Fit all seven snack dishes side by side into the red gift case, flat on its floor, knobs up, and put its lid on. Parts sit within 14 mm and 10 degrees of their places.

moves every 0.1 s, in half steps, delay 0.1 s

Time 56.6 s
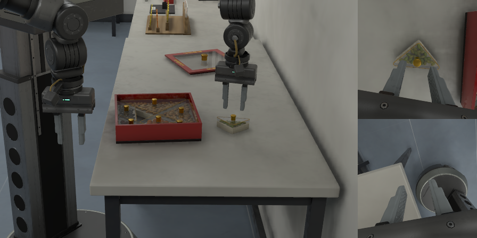C523 R439644551500600500400500502038e393544525 L540654629500600500403500525038e544552682

L499538502
L500524500
L500512500
hold
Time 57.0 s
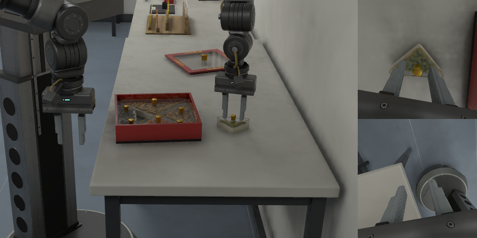C523 R439644551500600500400500502038e393544525 L540660629500600500403500525038e543557681

hold
hold
L500498500500502500471
hold
L500500500500500500500
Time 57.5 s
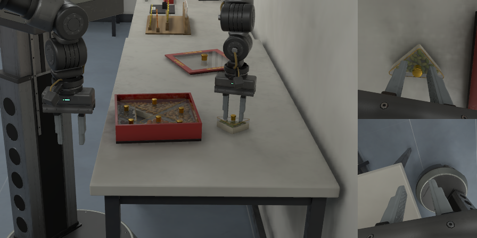C523 R439644551500600500400500502038e393544525 L540661629500600500403500526027e543558681

hold
hold
hold
L499490502
L499472502
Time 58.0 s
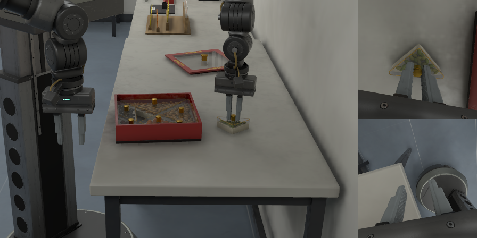C523 R439644551500600500400500502038e393544525 L540661629500600500403500525015e543558681

L500448500
L498424499e502442510
L487418499500490500500e501442509
L471428501502478501500e501454509
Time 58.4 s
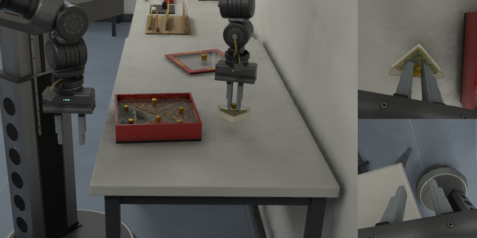C523 R439644551500600500400500502038e393544525 L540649629500600500403500525015e544551682

L449452503502460501500e500474504
L427478504500442500500e495494491
L412494504500430500500
L403500505500422500500
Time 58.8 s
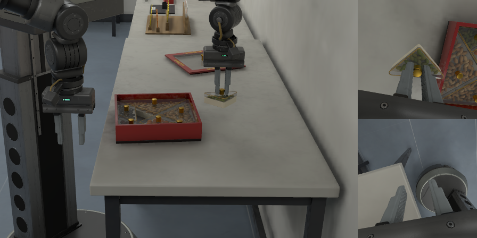C523 R439644551500600500400500502038e393544525 L529641630500600500400500494015e544545683

L400500506500420500500e485506468
L402500507500420500500e478494458
L403498505500420500500e477496456
L400500506502418501500e471504449
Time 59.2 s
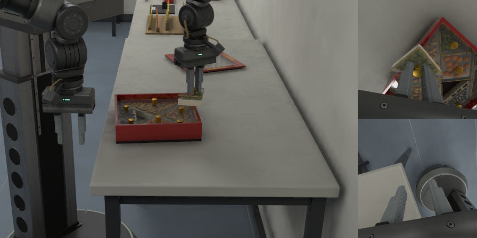C523 R439644551500600500400500502038e393544525 L509641631501600500418500443015e541546677

L400502506502420501500e462494441
L403502505500420500500e458492439
L404506506500422500500e454504438
L409514505500428500500
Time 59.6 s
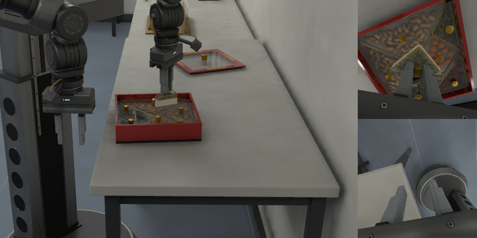C523 R439644551500600500400500502038e393544525 L489641632501600500460500408015e534545665

L426518506499440502500
L449518503499458502500
L472512504500474500500
L488504502
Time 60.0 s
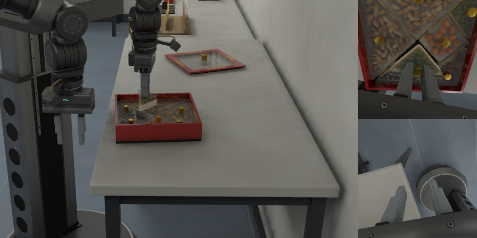C523 R439644551500600500400500502038e393544525 L476645633500600500496500400015e527550656

L497500501
hold
hold
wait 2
L502500501
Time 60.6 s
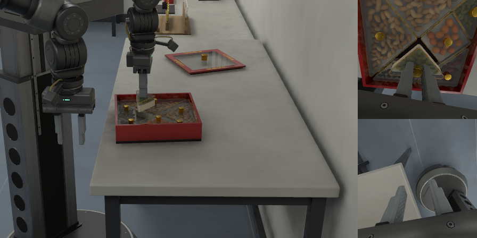C523 R439644551500600500400500502038e393544525 L475645633500600500499500400015e525551655

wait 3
L498504499
L498510499500502500500
L498520499
L499526502
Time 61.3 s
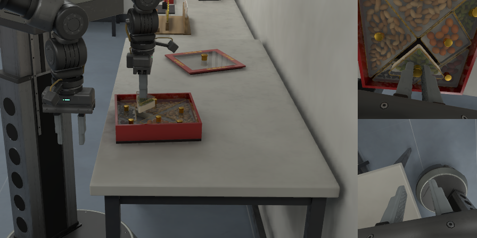C523 R439644551500600500400500502038e393544525 L475646633500600500498500400015e525552654

L499532502
L500534500
L500536500
L500532500
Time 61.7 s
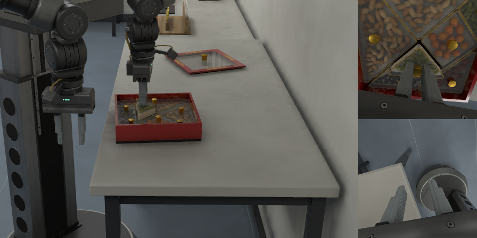C523 R439644551500600500400500502038e393544525 L475652633500600500498500400015e525557654

L500526500
L499518502
L499512502
L500508500
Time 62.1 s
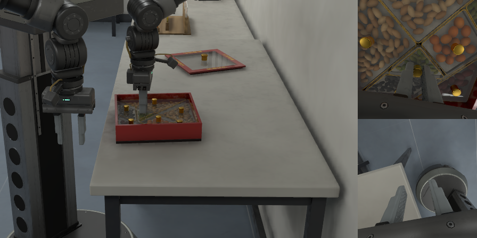C523 R439644551500600500400500502038e393544525 L475658633500600500498500400015e525562654

hold
hold
L500500500500500500523
hold
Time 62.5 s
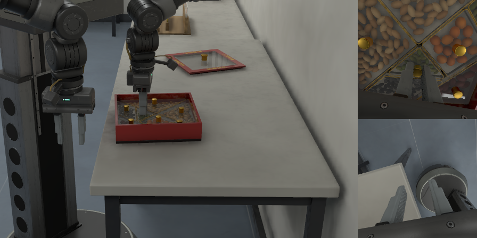C523 R439644551500600500400500502038e393544525 L475659633500600500498500400015e525563654

hold
hold
L499498502
L499482502
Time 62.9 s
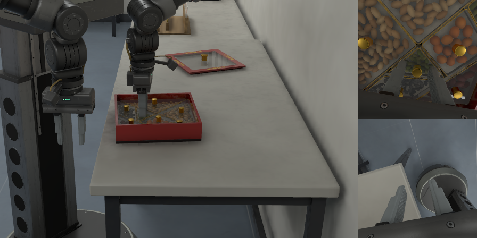C523 R439644551500600500400500502038e393544525 L475659633500600500498500400038e525563654

L502462501
Re498500499 L510446506e513448510
Re498500499 L525444517e524444525
L550460536e545458549
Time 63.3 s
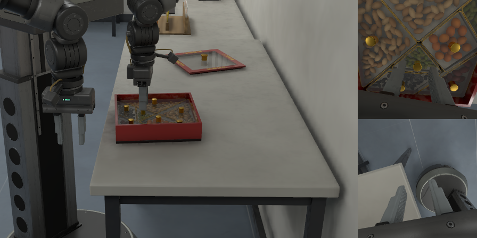C523 R439644551500600500400500502038e393544525 L476653633500600500498500400038e526557655

L572484556500502500500e564480576
L588498575e573494600
L592502586500504500500e573496615
L590500591e566492623
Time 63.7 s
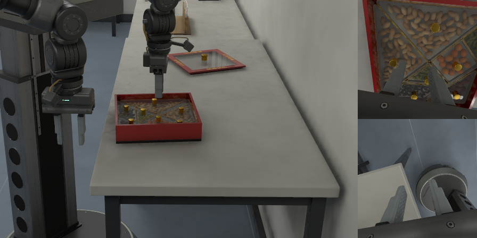C523 R438644551500600500400500502038e393544525 L489647643500600500497500400038e537552669

L586500596502504501500
L582500599
L579500602500502500500
L575500607500502500500
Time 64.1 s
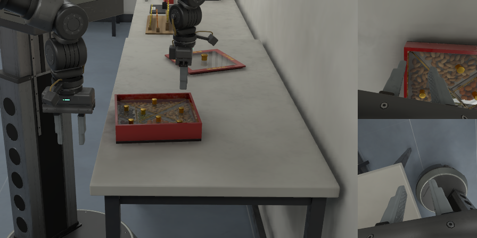C523 R439644551500600500400500502038e393544525 L506647662500600500494500400038e549551695

L570500613e513494661
L561500614500502500500
L556498616501504498500
L549498618
